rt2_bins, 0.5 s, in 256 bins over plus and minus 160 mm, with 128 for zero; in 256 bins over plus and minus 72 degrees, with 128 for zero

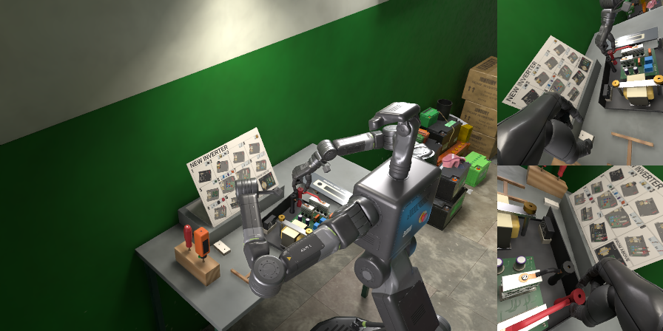R 463 -100 106, 0 0 -100, 66 75 0, 13, tips 14 27 125, 16 65 126, 6 45 62, -10 43 56, -22 41 51. L 366 302 273, 0 0 -100, -71 71 0, 19, tips 15 -23 124, 15 -71 125, 6 -43 74, -10 -40 66, -22 -39 59. Base. Camera -531 1197 1375, 58 -57 -57, -70 -71 -1

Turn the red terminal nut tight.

0 128 127 128 128 129 202 205 128 125 128 127 132 127 128 127 133 128 126 133 128 126 132 128 128 128 128 128 128 205 128 128 128 128 128 128 128 128 128 128 128 128 128 128 128 128 128 128
